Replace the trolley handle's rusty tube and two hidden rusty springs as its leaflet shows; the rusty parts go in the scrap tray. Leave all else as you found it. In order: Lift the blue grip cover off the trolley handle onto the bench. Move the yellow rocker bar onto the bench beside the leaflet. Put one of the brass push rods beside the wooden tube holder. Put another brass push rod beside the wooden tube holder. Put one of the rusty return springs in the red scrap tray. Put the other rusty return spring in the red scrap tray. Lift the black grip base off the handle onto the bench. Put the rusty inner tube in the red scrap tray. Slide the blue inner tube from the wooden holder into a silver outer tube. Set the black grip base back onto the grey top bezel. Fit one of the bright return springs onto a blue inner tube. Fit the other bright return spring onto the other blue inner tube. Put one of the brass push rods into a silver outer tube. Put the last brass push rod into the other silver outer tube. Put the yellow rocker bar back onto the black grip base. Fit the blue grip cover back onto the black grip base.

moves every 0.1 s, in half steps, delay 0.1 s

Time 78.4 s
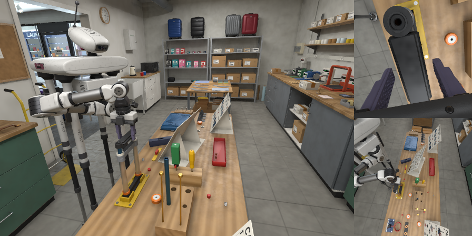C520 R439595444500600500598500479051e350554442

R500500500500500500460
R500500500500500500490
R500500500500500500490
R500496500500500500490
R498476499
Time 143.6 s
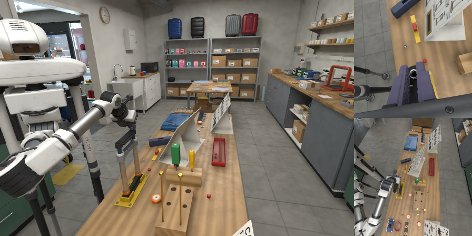C520 R442588463514577563598500478012e392577352

hold
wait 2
R500500500500500500522
hold
hold
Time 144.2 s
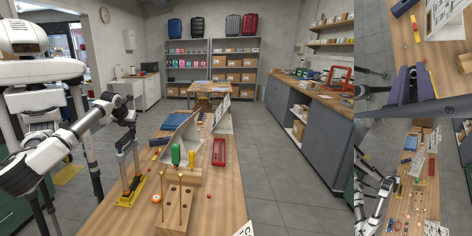C520 R442588463514577563598500478012e392576352

hold
hold
hold
R500494500
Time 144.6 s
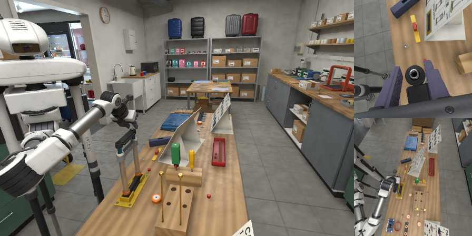C520 R442588463514577563598500478034e392576352

R500480500
R501466498
R502456501
R502454501
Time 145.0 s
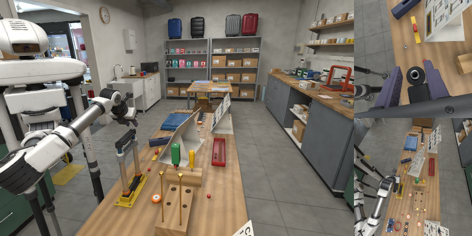C520 R442584463514577563598500478034e393574353

R500466500
R500480500
R500490500
hold
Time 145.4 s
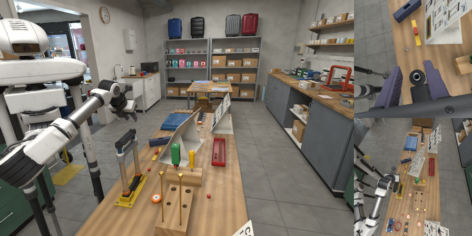C520 R442577463514577563598500478034e394570353

hold
hold
B494500500
B483499500
B469498500
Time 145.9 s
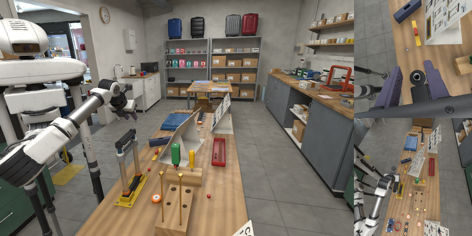C520 R442577463514576563598500478034e393570354

B456497500
B446497500
B441496500
B439496500
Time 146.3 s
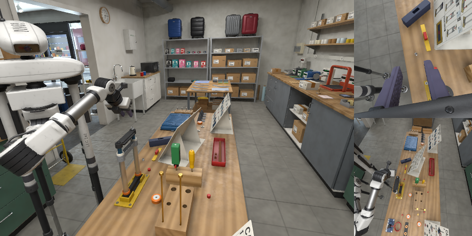C520 R431577477514576563598500478034e383570368

B440496500
B445497500
B454497500
B465498500
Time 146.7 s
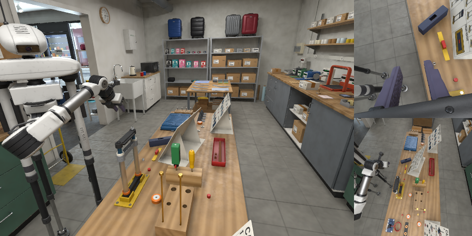C520 R416576498514577563598500478034e368570389

B478499500
hold
hold
hold
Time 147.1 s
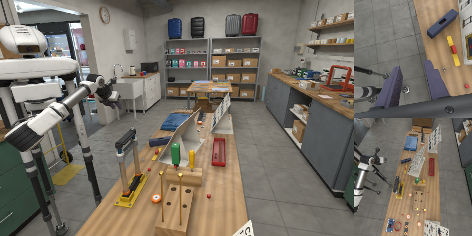C520 R410576507514577563598500478034e362570398

hold
hold
hold
hold
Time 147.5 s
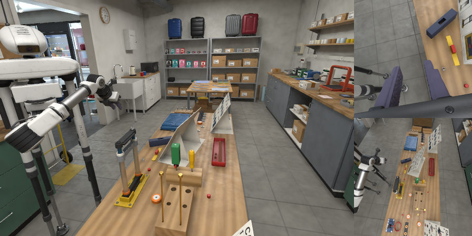C520 R410577507514577563598500478034e362570397

R507522499497506501500
R514546502496512503500
R522570501495518502500
R526588501494522504500
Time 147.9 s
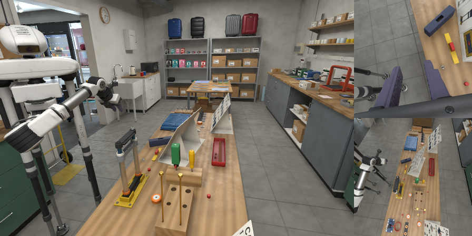C520 R412581507516578561597500474034e362570397

R530594501494522504500
R530596501495518502500
R530596503495516502500
R528594502495516502500
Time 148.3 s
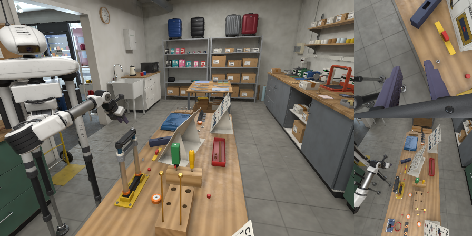C520 R418601507523580555592501460034e362572397

R530594503495516502500
R530594503495516502500
R530594503495516502500
R530594503495514502500
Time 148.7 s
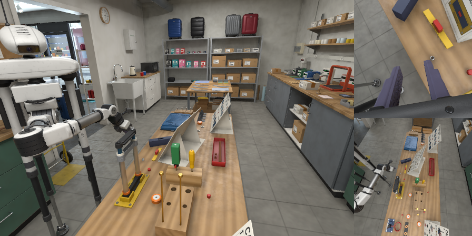C520 R425622508527583549586502449034e366576399

R530594503495516502500
R530592503493518501500e530546521
R527584504493516501500
R523574502495514502500
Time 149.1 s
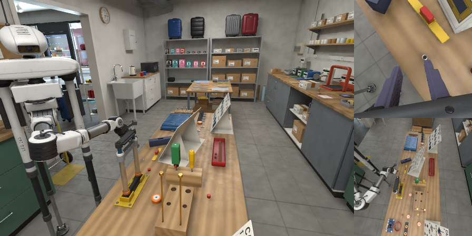C520 R432642509531585542580501439034e373584403

R520554500497512501500
R513534501498508499500
R504516500498504499500
R500506500
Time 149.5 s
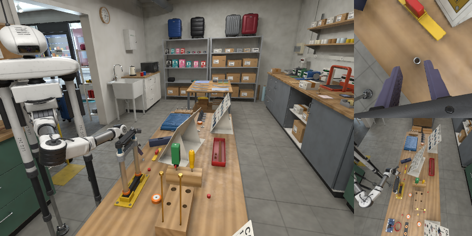C520 R436654509534586538574500433034e376591406

hold
hold
R516514512
R530530521500502500500
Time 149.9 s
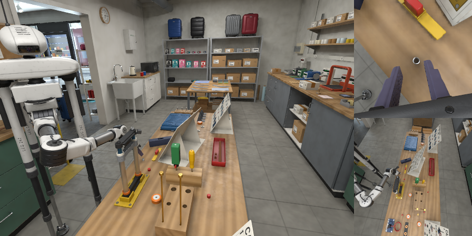C520 R436655509534586537574500432034e377592407

R525542518
R510544507
R502534501
R499522502
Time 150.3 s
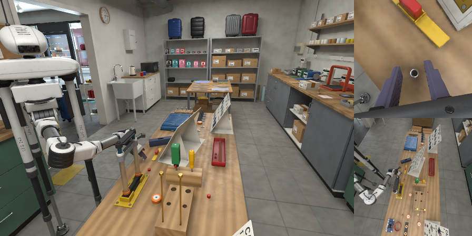C520 R441664512534587537573500432034e380597411

R500512500
hold
hold
hold
hold
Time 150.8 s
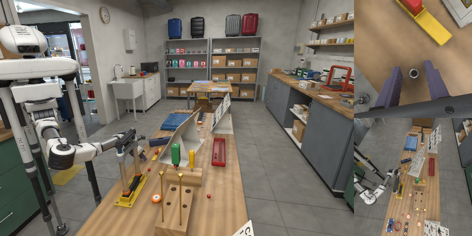C520 R441666512534586537573500432034e380599411

R500500500500500500466
hold
hold
hold
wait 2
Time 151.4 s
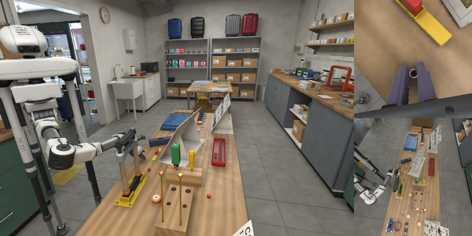C520 R441666512534586537573500432013e380599411

R500496500
R502476501
R501450498
R491424491
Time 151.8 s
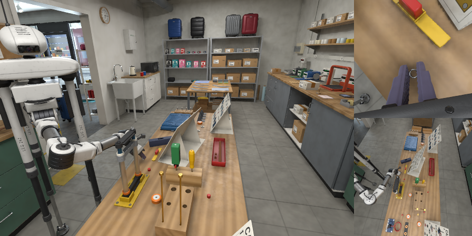C520 R441663512534586537573500432013e380598411

R480406482
R471404467e468434465
R463410456
R460416448
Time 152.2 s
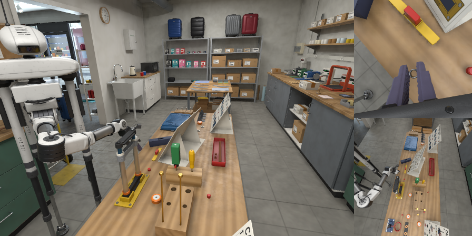C520 R436643507535586537573500432013e376586406

R461420442
R463424437
R466426431
R470426427
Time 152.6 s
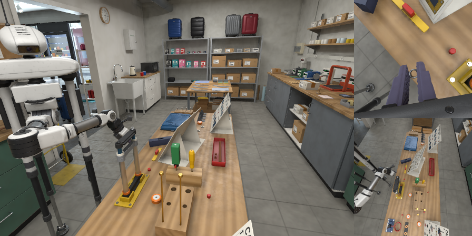C520 R427626494535586536573499432013e362575397

R474428424
R480430420501500503500
R484434415
R490436413e430508485
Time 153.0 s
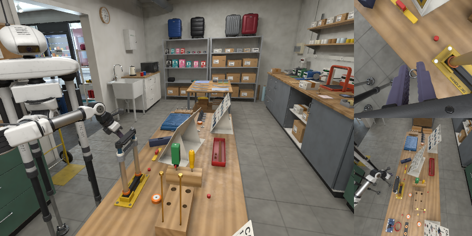C520 R422611478534587537573500432013e343570390

R495438412e437508488
R501442408
R506446406
R513448407
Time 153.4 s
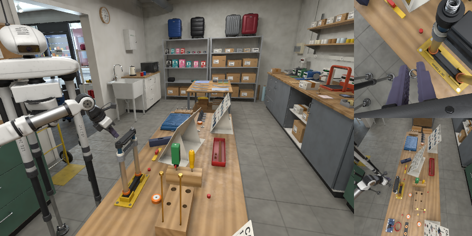C520 R420597458534587537573500432013e329570388

R519452407
R524456405
R529460405
R533470414
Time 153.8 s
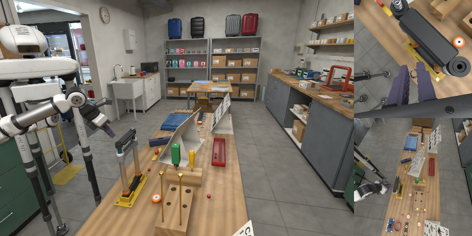C520 R424587438534587537573500432013e325569388

R533478425
R527488446
R520496467
R510500483
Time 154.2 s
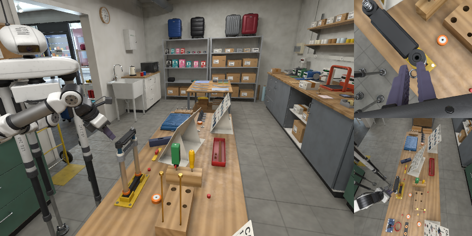C520 R431583424534587537574500432013e328568388

hold
hold
hold
R501502503
R504502506
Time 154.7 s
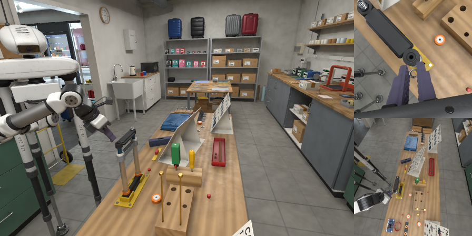C520 R432583422534587537573500432013e329568389

R507504508
R507504508
R507504510
R507502510
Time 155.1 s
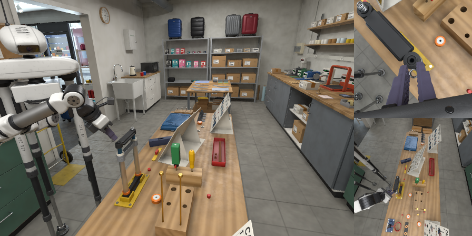C520 R433583424534587537573500432013e330568389

R507502508
R507504508
R507504510
R507502510
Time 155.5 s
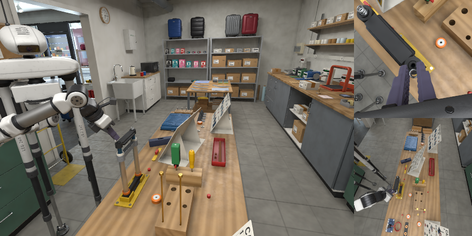C520 R434584426534587537573500432013e332568389

R507504508
R507506508
R506508507
R503508504
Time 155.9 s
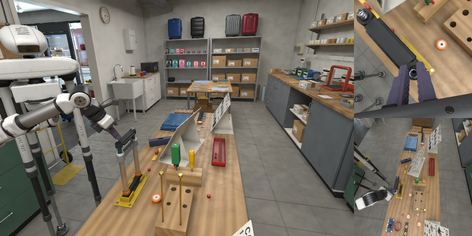C520 R436585428534587537573500432013e333568389

R500510500
R500512500
R500512500
R500512500
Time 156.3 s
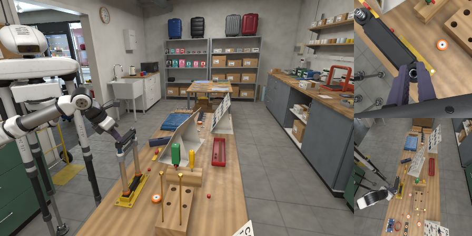C520 R436587428534587537573500432013e333569389

R500512500
R500500500
hold
hold
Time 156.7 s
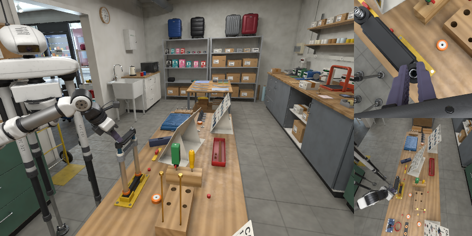C520 R436588428534587537573500432013e333569389

hold
hold
hold
R500500500500500500523
hold
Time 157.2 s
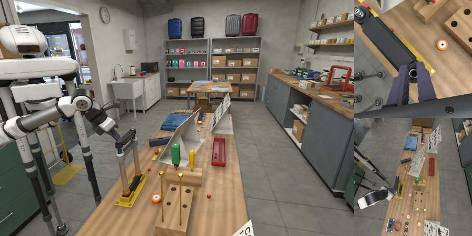C520 R436588428534587537573500432013e333569389

hold
hold
hold
hold
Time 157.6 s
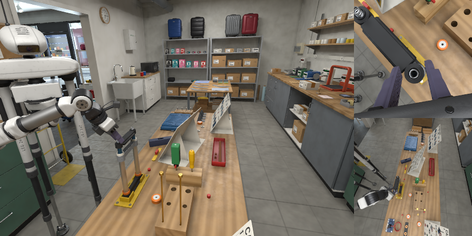C520 R436588428534587537573500432036e333569389

R504496497
R512482488500502500500
R527472475501504498500
R553482452502508496500
R577496434505514494500
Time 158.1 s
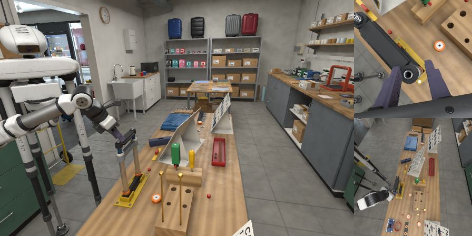C520 R439585425535586536572500431036e335567389

R586504425506522492500
R587506423505526489500
R587508423506530487500
R588510424507532486500
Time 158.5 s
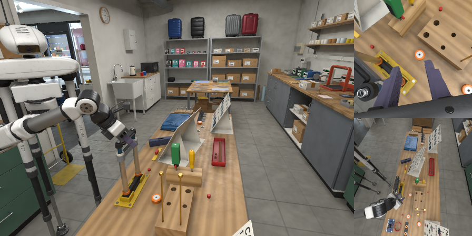C520 R456584410545583535562499422036e345568391

R587510422508534484500
R584510424508532484500
R577510430506530487500
R565510440502524490500
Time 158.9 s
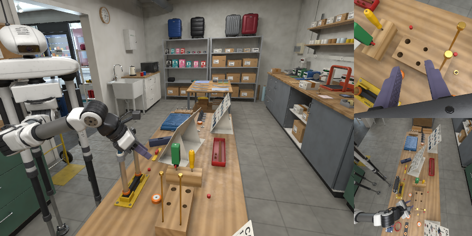C520 R475586394560575528542500409036e355571394

R546508458502516492500
R526506472503510495500
R511502485
hold
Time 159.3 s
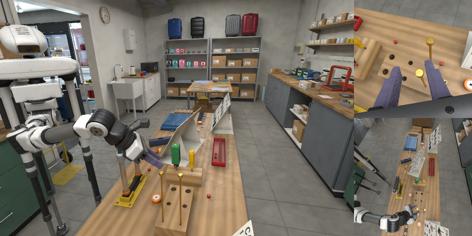C520 R485588384567571522531501405036e363572398

hold
R500500500
R503510499
R508536502
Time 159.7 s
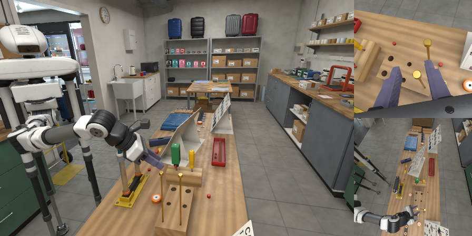C520 R485588384567571521530500405036e363572398

R513558501
R508552502
R502534501
hold
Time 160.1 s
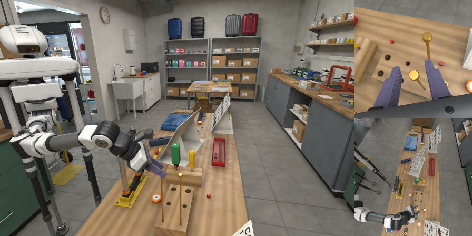C520 R487597384567571522530501405036e364576398

R500504500
hold
hold
R500500500500500500464
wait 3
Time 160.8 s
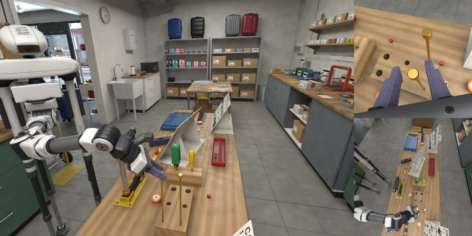C520 R487599384567571521530500405036e363577397

hold
hold
hold
hold
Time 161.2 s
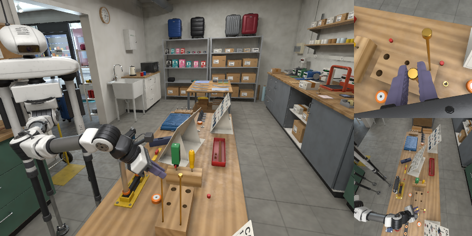C520 R487599384567571521530500405015e363577397

R498498499
R496492498
R495480497
R496460498
R498438499
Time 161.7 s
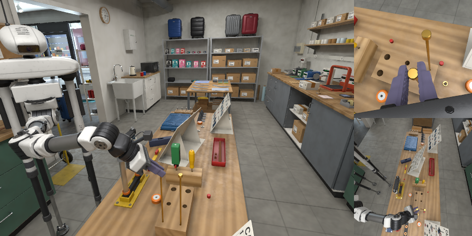C520 R487596383568571521530501405015e363577397

R500412500
R497396501
R489392508498502499500
R481396518
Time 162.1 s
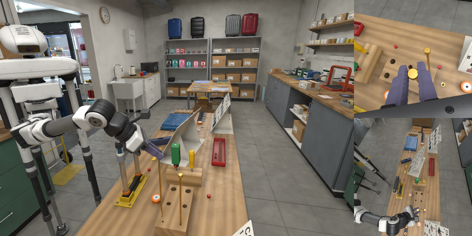C520 R486577384567571521530500405015e366567400

R469398523
R462402529
R458406533
R454408536
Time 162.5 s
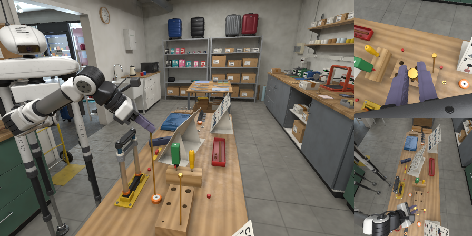C520 R479555389568571520529500404015e362555400

R451412539
R447414542
R446416545
R442420548
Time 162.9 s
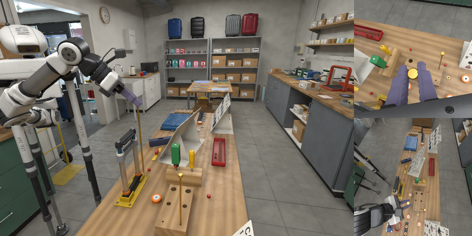C520 R468536398568571520529499404015e355546401

R440426549e466472502
R437430550e474486499
R433434553e475490497
R433442555502500501500e478494496
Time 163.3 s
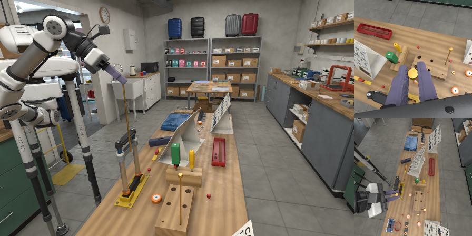C520 R454521409568571520529499404015e347539401

R435454554e473494496
R445474543e469496495
R468500525e480508491
R489518508e487516490
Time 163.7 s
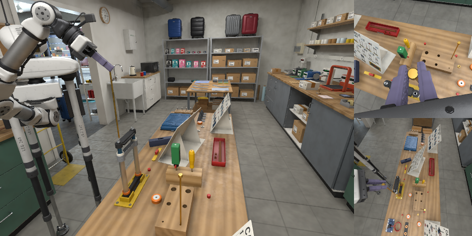C520 R441513420568571520529500404015e341537400

R500516500
R501506498
hold
hold
